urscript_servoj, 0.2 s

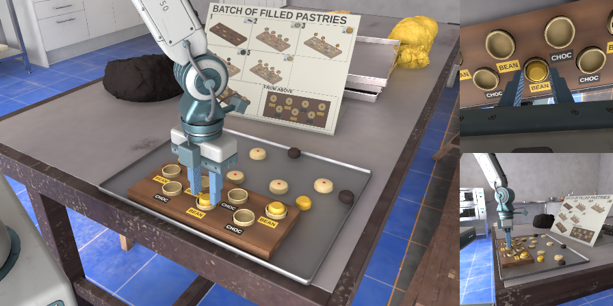R joints -4 26 -13 129 13 26 -31, 438 -50 50, 0 0 -100, 20 -98 0, 36. Torso joints 457. Base. Camera 107 -513 477, 55 65 -52, 76 -65 0
servoj([-0.0639, 0.4555, -0.2253, 2.2541, 0.2280, 0.4536, -0.5429])
rq_move(171)
set_torso([0.457])
set_base([0.000, 0.000, 0.0000])

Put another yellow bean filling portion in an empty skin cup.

servoj([-0.0440, 0.4599, -0.2382, 2.1798, 0.2116, 0.5244, -0.5516])
set_base([0.000, 0.000, -0.0003])
